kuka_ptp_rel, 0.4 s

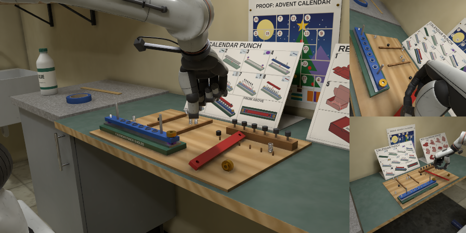R joints 33 1 105 19 74 -103, 545 -149 976, 3 1 -100, 83 56 3, 0, tips 24 57 155, 27 75 157, 9 62 105, -14 57 94, -30 56 84. Torso joints 363. Base. Camera -57 -750 1229, 63 72 -28, 74 -67 -5

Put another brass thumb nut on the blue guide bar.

PTP_REL {A1 1.08, A2 0.18, A3 -0.07, A4 0.05, A5 -0.21, A6 0.17}
SET_thumb({thumb_x 0.3, thumb_y -6.0, thumb_z 0.1})
SET_index({index_x -0.9, index_y 6.2, index_z 0.5})
SET_middle({middle_x 0.2, middle_y 0.0, middle_z -2.4})
SET_ring({ring_x 0.0, ring_y 0.0, ring_z -2.0})
SET_little({little_x 0.3, little_y 0.0, little_z -2.1})
